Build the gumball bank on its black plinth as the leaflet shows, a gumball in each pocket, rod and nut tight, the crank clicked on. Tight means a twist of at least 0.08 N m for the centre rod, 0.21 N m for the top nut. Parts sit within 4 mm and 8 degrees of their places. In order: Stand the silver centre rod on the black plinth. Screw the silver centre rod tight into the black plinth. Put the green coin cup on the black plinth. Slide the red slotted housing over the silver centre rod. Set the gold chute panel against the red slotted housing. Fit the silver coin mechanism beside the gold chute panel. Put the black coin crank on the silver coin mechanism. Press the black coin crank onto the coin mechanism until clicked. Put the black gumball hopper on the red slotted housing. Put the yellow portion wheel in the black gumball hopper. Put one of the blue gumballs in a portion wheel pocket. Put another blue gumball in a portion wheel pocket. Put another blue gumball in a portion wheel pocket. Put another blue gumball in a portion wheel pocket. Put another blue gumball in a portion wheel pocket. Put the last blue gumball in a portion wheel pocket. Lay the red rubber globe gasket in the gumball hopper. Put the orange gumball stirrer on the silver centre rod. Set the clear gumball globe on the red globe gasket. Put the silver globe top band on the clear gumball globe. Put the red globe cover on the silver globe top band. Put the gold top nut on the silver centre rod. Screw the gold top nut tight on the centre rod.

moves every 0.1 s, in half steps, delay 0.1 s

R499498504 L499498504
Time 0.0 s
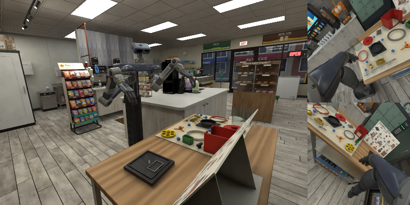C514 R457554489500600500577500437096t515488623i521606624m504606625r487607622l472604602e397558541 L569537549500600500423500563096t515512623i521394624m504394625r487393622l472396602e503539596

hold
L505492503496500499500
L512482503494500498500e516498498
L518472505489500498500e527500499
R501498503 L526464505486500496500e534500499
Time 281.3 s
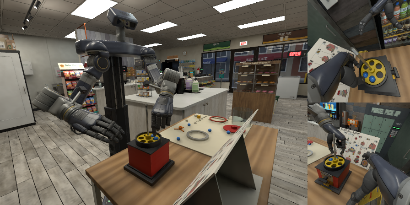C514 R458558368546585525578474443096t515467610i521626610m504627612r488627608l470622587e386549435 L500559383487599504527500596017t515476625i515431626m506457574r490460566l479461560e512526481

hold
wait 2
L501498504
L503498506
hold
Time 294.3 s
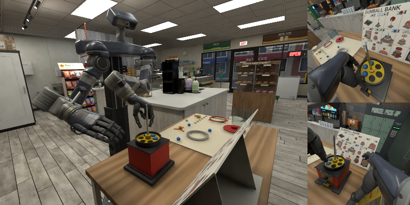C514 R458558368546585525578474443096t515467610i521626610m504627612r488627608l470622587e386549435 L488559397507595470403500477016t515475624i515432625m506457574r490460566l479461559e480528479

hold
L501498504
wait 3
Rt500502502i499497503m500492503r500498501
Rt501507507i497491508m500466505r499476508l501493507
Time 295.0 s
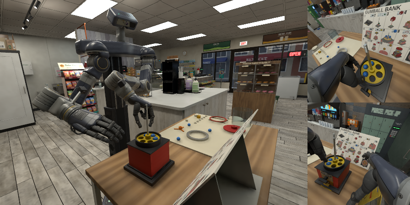C514 R458558368546585525578474443096t515468610i521625611m504625612r488627608l470622587e386549435 L488559397507595470403500477016t515475624i515432625m506457574r490460566l479461559e480528480

Rt501513510i495485511m501431487r500436499l503460519
Rt499517510i496483510m502433468r502423472l507427502
Rt500513506m502458463r503445455l508430467
Rt500508503r502478465l505462457
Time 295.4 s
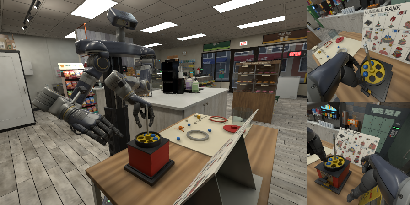C514 R458558368546585525578474443078t515485622i516608623m505548586r489545586l477547590e386549435 L488559397507595470403500477016t515475624i515432625m506457574r490460566l479461559e480528480

Rt500503501l502492471
Rm500498495r500499496
Rm500499496r500500498l500500496
Rr500500498e518508499
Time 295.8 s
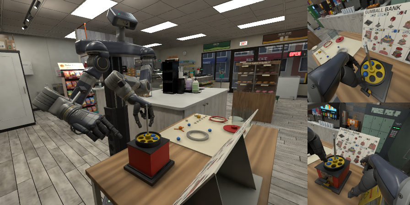C514 R458558368546585525578474443072t515488623i516606624m506543575r490540570l479539561e386549435 L488559397507595470403500477016t515475624i515432625m506457574r490460566l479461559e480528480

Rr500500498e534518501
Rr500500498e538518499
Rr500500498e538516499
Rr500500498e537514498
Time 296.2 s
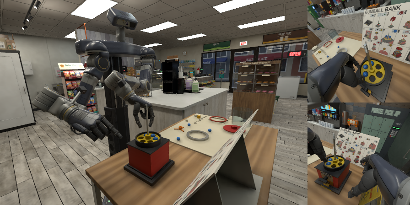C514 R458558368546585525578474443072t515488623i516606624m506543574r490540568l478539560e394553436 L488559397507595470403500477016t515475624i515432625m506457574r490460566l479461559e480528480

Re537512498
R504500516499498501500t500513502i499492502 L510492504
R515502538499494504500t500517502i499488502 L527480508496504501500
R524502565497490506500t500514501i500488501 L546466514493508501500
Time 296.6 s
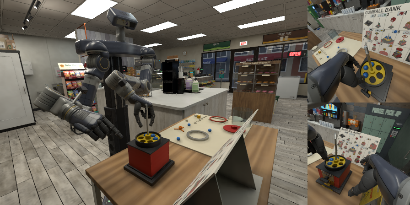C514 R459559371545586525579475445057t515499625i515598626m506543574r490540567l478539559e400556438 L491557397506595468402499478016t515475624i515432625m506457574r490460566l479461559e482530480

R534504590497486506500t500510500i500489500 L565456518490512501500
R539504601497484506500t500509500i500490500 L576448521489512500500
R541504603497484508500t500511500i500489500 L579446521490512501500
R539506601497484508500t500510500i500489500 L576448521490514501500
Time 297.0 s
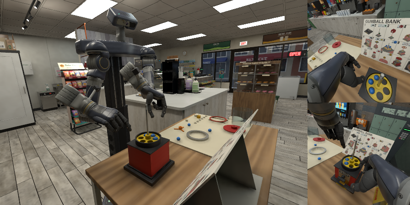C514 R467560392537589528586478454037t515512625i515584626m506543574r490540567l478539559e406561450 L506547401502592461401497488016t515475624i515432625m506457575r490460566l479461559e493536485

R541508600496484507500t500509500i500489500 L576450527490516501500
R544506600496482507500t500501499i500496499r500500499 L576454535493516501500
R549506600496482507500t501513497i502485497m500500498r500500497l501500498 L576458547494516500500
R554506598496484507500t500500499i500498500m500501500r500500499l501500500 L574458551496516499500e548514523
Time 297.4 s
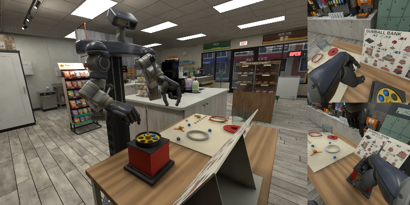C514 R476562414529591529592481466022t515521624i516572625m506543574r490540566l479539559e415564465 L523536407496590456400496500016t515475624i515432625m506457575r490460566l479461559e502541490

R556506596496484507500t501512498i501487498m500500499r500501499l500500499 L573456546497518500500
R559508593494482506500t500497501i499504501m500500501r500500501l500500501 L571450539500520500500
R562508590494482506500t500507499i500493499m500500499r500500499l501500500 L570444532501520496500
R565508587493482507500t499495501i499507501m500500501r500500501l500500501 L560448525503518494500
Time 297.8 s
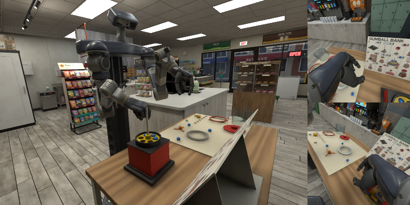C514 R489564434520594528597485479014t516526623i516567625m506543573r490540565l479539559e420563477 L539526416491590456401497515016t515475624i515432625m506457575r490460566l479461559e512540492

R568508585493484507500l500500501 L546460519503516497500
R569508580494484506500i499506501 L529474513501510499500
R574512576494484506500 L511488506
R577516573493484504500
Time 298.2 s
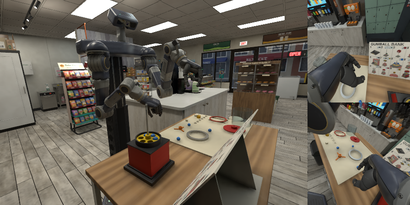C514 R505566452512596525599490493020t515522624i515572625m506543574r490540566l478539560e415564465 L546520419489590459403498523016t515475624i515432625m506457575r490460566l479461559e517537491

R578520569494482503500
R581522566494484503500
R587524564494484503500
R590524561494484503500 L500498506
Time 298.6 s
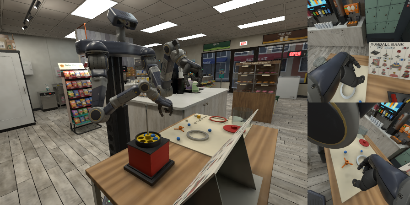C514 R522572467505598521600494507021t515522624i515572626m506543574r490540566l478539560e426558437 L546520418489590459403498523016t515475624i515432625m506457575r490460566l479461559e517537491

R591526557494486503500e604456449
R591530554493486501500e602456471
R593530550493486501500e601456492
R591530548494486500500e599454507
